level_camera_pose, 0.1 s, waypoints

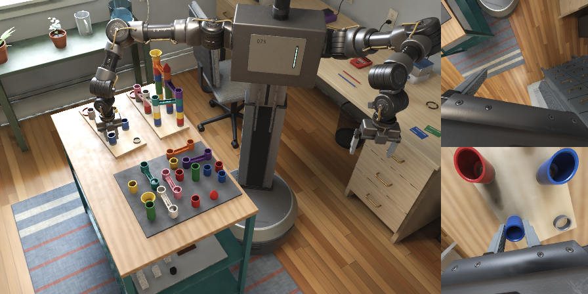R -460 1311 1348, -1 100 0, 93 0 37, 35. L 528 949 934, 0 100 -1, 99 0 -11, 110. Base. Camera 1368, 2 71 70, 100 -3 0
R385828587499600500593500537035 L632737483500600499599500489110 B500500500

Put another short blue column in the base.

R385829587500600500593500537048
